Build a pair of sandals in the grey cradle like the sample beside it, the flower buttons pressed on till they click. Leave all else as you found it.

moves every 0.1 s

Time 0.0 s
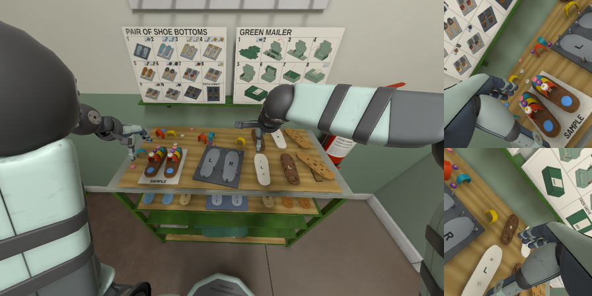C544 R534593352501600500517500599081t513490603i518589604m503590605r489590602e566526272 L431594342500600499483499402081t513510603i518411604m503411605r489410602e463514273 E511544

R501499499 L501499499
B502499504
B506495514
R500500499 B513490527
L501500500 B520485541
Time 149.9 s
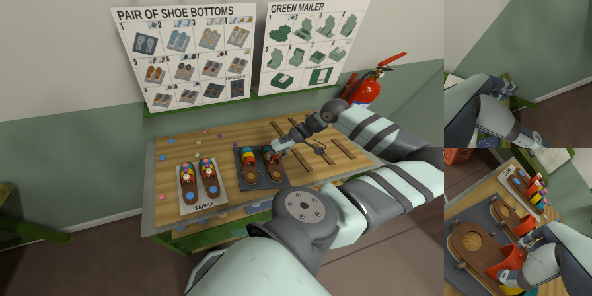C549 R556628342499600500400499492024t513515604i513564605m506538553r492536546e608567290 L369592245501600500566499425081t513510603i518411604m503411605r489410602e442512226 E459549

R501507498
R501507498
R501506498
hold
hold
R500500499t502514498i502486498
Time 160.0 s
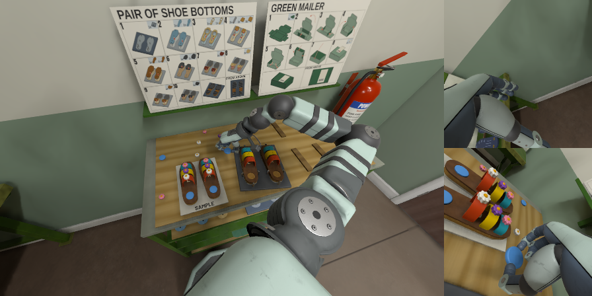C549 R509621345498600501401498515015t514520591i514558592m506537558r492535551e595578317 L370592244501600500566499425081t513510603i518411604m503411605r489410602e442512226 E459549

R556498474500484500500e532503455
R549505465500486499500
R532518462499489499500
R515530465499493499500
R504531478
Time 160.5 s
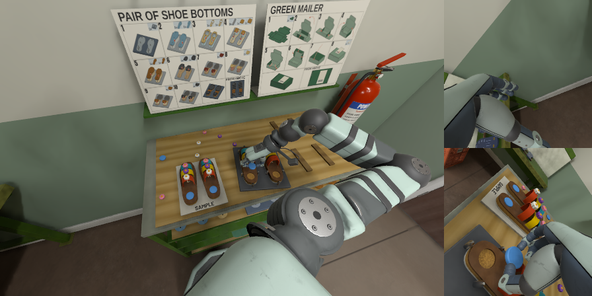C549 R530629329499600501400499492015t514520591i514558592m506537558r492535551e607581295 L369593245501600500567499425081t513510603i518411604m503411605r489410602e442513227 E459549

R500524491500499500500
R500513498
R501504499
hold
hold
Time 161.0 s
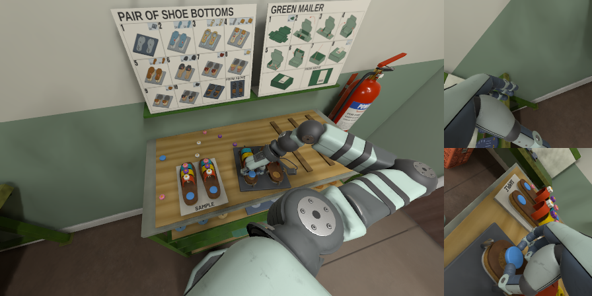C549 R531635327499600500400499491015t514520591i514558592m506537558r492535551e608581293 L370593244501600500566499425081t513510603i518411604m503411605r489410602e442513227 E459549

hold
hold
R499499499
R498499499
hold
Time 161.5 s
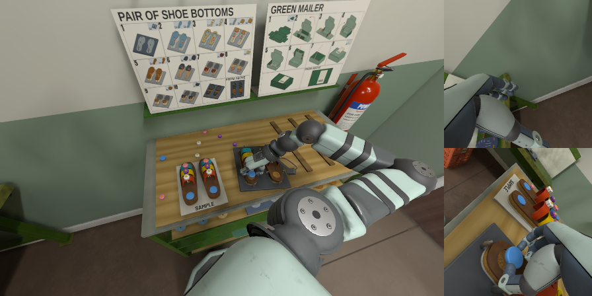C549 R530635327499600500400499491015t514520591i514558592m506537558r492535551e608581293 L370593245501600500567499425081t513510603i518411604m503411605r489410602e442513227 E459549

hold
hold
R501504499
R501509499
R501509499
R501506498
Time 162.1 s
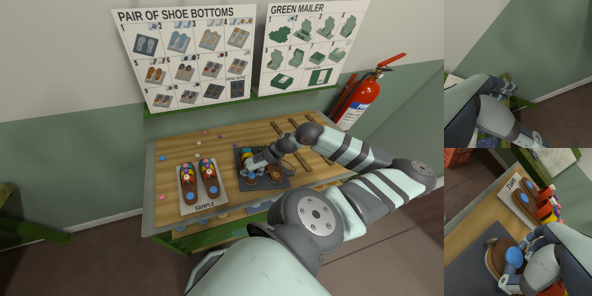C549 R531638327499600500400499491015t514520591i514558592m506537558r492535551e608582293 L370593245501600500567499425081t513510603i518411604m503411605r489410602e442513227 E459549

R500503499i500499500
Rt500499500i500501500
R500501498
Rt500498500i500502500
hold
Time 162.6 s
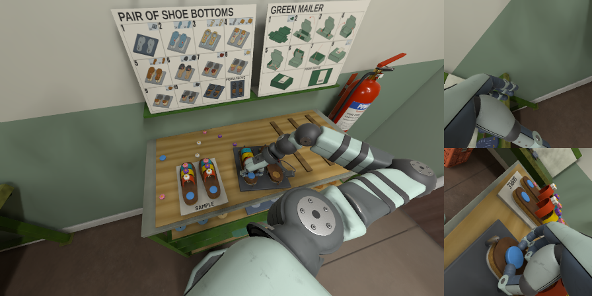C549 R531639327498600501400498491016t514519590i514558591m506537558r492535551e608582293 L370593245501600500567499425081t513510603i518411604m503411605r489410602e442513227 E459549

Rt499496500i499504500
Rt499494501i499507501m500500501r500500501
Rt499494501i499508501m500500503r500499502
Rt500495501i499507501r500499503
Rt500496501m500500503
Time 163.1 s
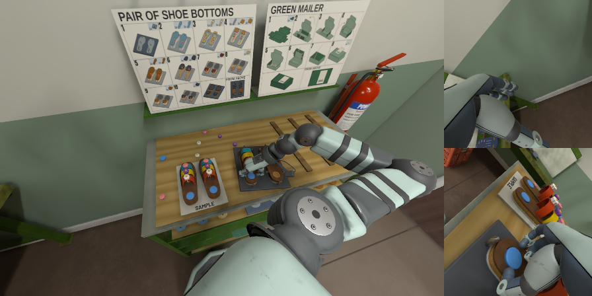C549 R530639327498600501400498491024t513514590i513565591m506537560r492534553e608582293 L370593245501600500567499425081t513510603i518411604m503411605r489410602e442513227 E459549

R500500499t500497500r500500502
R501494499t500499500i499500500
R501485500t500503499i500497499m500500499r500500499
R500473506m500500498r500500498
R496466514500501500500i500497500m500500497
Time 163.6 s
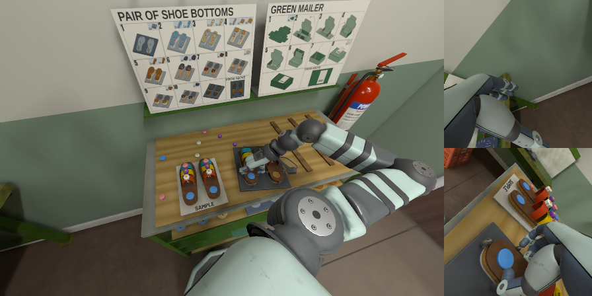C549 R531633328499600501400499491024t513515590i513565591m506537561r492534554e608581294 L370593245501600500567499425081t513510603i518411604m503411605r489410602e442513227 E459549

R483468525500502500500t500499501i500501501m500500502r500500502
R467475530500503500500t500498501i500501501
R453487526500504500500
R445496516500505500500
R440501504501506500500
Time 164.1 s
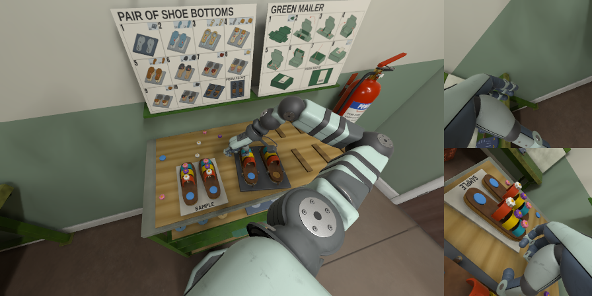C549 R512623341499600500400499497025t513514591i513565592m506537563r492534556e596578315 L370593244501600499566499425081t513510603i518411604m503411605r489410602e442512226 E459549

R439502496501506500500e461496540
R440502490501506500500e455499539
R440502490501506500500
R440504496500506501500
R440503504500506501500
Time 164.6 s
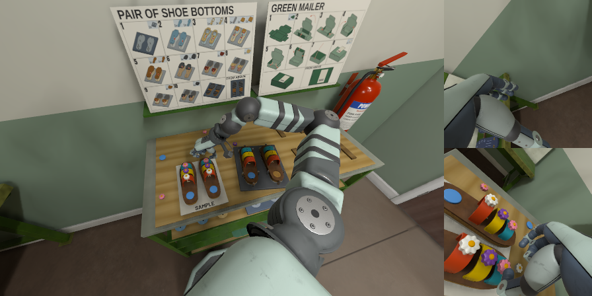C549 R480624339499600501400499508025t513513591i513565592m506537563r492534556e571576335 L370592244501600500567499425081t513510603i518411604m503411605r489410602e443512226 E459549

R440503508500506500500
R441503510501506500500
R441503511501506500500
R442503512501506501500e440500505
R443507513501506501500e442506501
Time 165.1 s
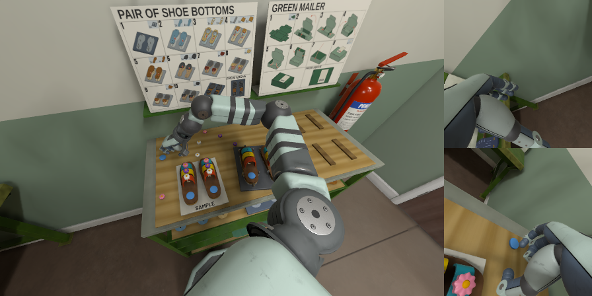C549 R449625344499600501402499519025t513513591i513565592m506537563r492534556e540574342 L370592244501600500567499425081t513510603i518411604m503411605r489410602e443512226 E459549

R448515516501505500500 Le498499501
R462526518501504500500
R478535519501503501500
R491530516
R498522511
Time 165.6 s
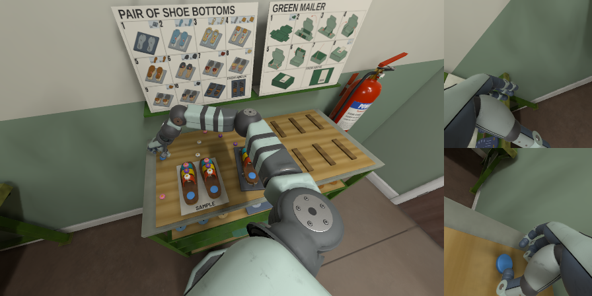C549 R431639353499600501403499526025t513513591i513565592m506537563r492534556e523581340 L370592244501600500567499425081t513510603i518411604m503411605r489410602e444512226 E459549

R501511504500500500500
R501503500
hold
hold
hold
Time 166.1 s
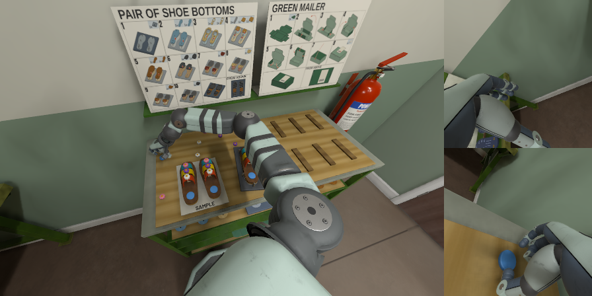C549 R430642354499600501403499526025t513513591i513565592m506537563r492534556e522582340 L370592244501600500566499425081t513510603i518411604m503411605r489410602e443512226 E459549

hold
R502499500
hold
hold
hold
R501508498
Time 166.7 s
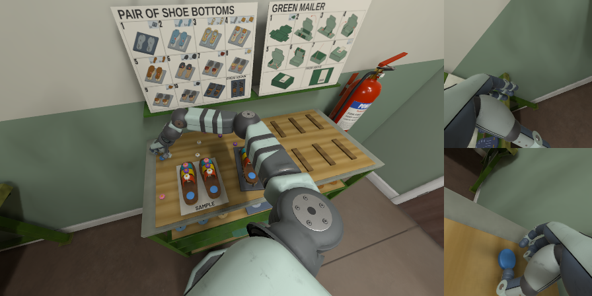C549 R430642354499600501403499526025t513513591i513565592m506537563r492534556e522582340 L370592244501600500566499425081t513510603i518411604m503411605r489410602e443512226 E459549

R501515498t500502500i500498500
R501512498t501505500i501495500
R501503499
Ri501495500
Ri500495500
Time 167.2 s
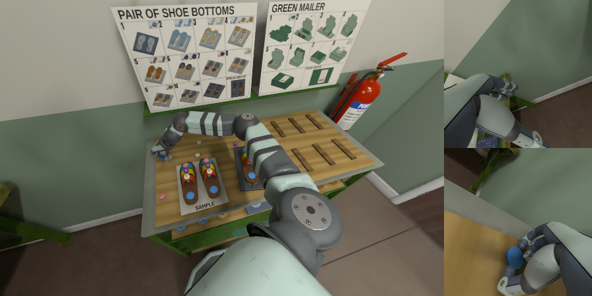C549 R430645354499600501403499526018t514517591i514560591m506537563r492534556e522584340 L370592244501600500567499425081t513510603i518411604m503411605r489410602e443512226 E459549

Ri500495500
Rt500502500i500495500
Rt500499500i500499500
Rt500501499i500499499m500500498r500500498
Rm500500497
Rt500503500i500498500r500500497
Rm500500497
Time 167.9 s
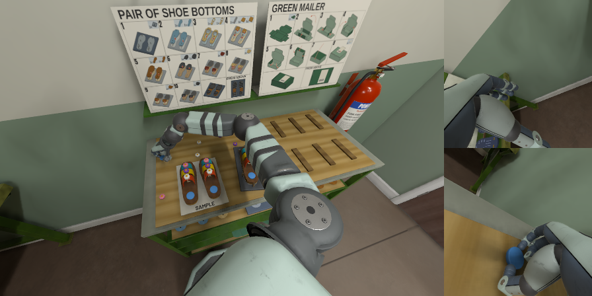C549 R431646354499600501403499526016t514518590i514558591m506537560r492534553e522584340 L370592244501600500566499425081t513510603i518411604m503411605r489410602e443512226 E459549

hold
Ri500497500m500500498r500501498
hold
R501501500
R501496500
R501489499
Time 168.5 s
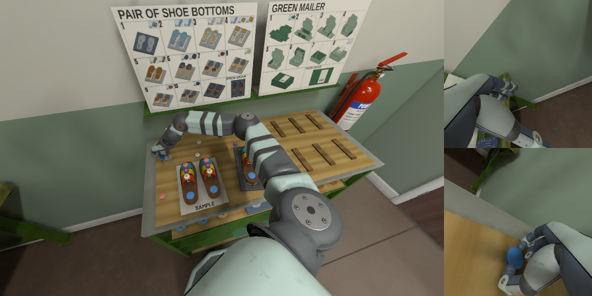C549 R431645354499600501403499526015t514519591i514557592m506537558r492535551e522584340 L370592244501600500567499425081t513510603i518411604m503411605r489410602e443512226 E459549

R501476499
R505466498
R520463495500499501500
R536466492500497501500
R551476490500496500500e547493504
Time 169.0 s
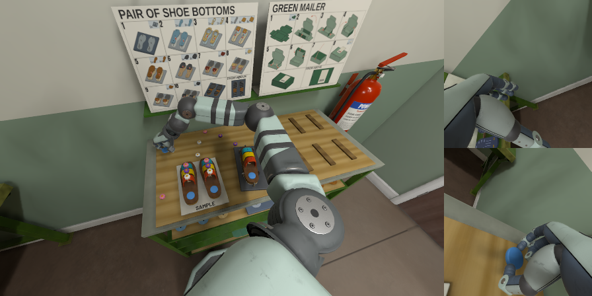C549 R441628352498600502403498523015t514519591i514557592m506537558r492535551e531576342 L370592244501600500566499425081t513510603i518411604m503411605r489410602e444512226 E459549

R558487488500495499500e554500501
R561494487500495500500e556502496
R560495487500495500500e557500491
R560496486499495500500e557502486
R560495486499495499500
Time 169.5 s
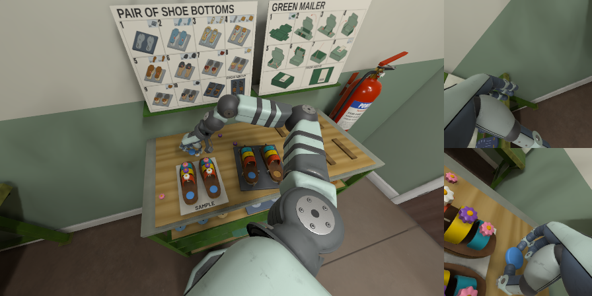C549 R473625346498600501401498515015t514519591i514557592m506537558r492535551e561576339 L370592244501600500566499425081t513510603i518411604m503411605r489410602e443512226 E459549

R560494487500495499500
R560495488500495500500
R560495492500495500500
R560495496500495500500
R560494498499496499500
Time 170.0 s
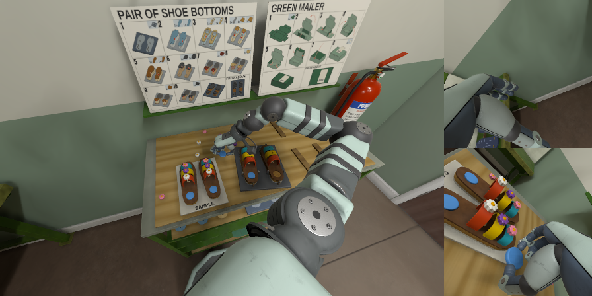C549 R504623343498600502400498506015t514519591i514557592m506537558r492535551e590577322 L370592244501600500566499425081t513510603i518411604m503411605r489410602e443512226 E459549

R560494497499496499500
R560495493500495500500
R560495489500495500500e529502457
R558495483500496500500e525498454
R557496479500496499500e521487451
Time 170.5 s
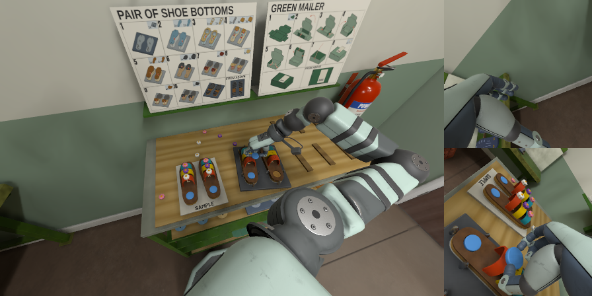C549 R536621338498600501400498498015t514519591i514557592m506537558r492535551e606579298 L370592244501600500566499425081t513510603i518411604m503411605r489410602e442512226 E459549

R556498476500495499500e517476448
R553503477500495499500e510472452
R539517483e505484467
R524532490500498500500
R511533496
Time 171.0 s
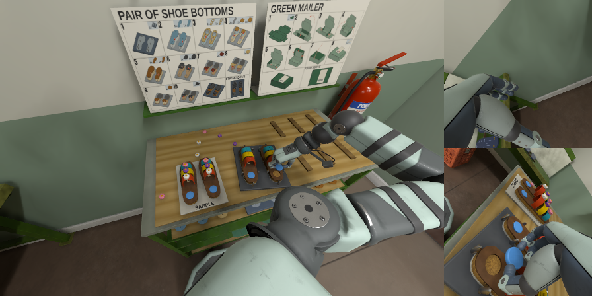C549 R557630330498600501400498492015t514519591i514557592m506537558r492535551e611571278 L369592245501600500566499425081t513510603i518411604m503411605r489410602e442512227 E459549

R504525498
R500512499500500499500
hold
hold
R500499498
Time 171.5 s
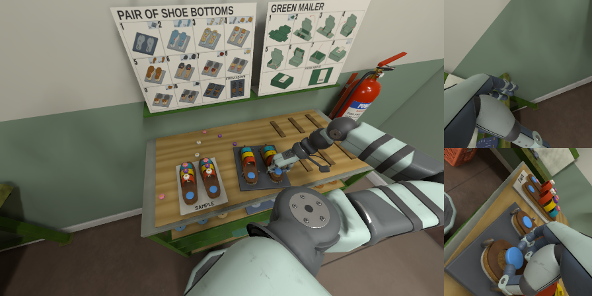C549 R557634330499600501400499492015t514519591i514557592m506537558r492535551e612572278 L369592245501600500567499425081t513510603i518411604m503411605r489410602e442512227 E459549

hold
hold
hold
R499499498
hold
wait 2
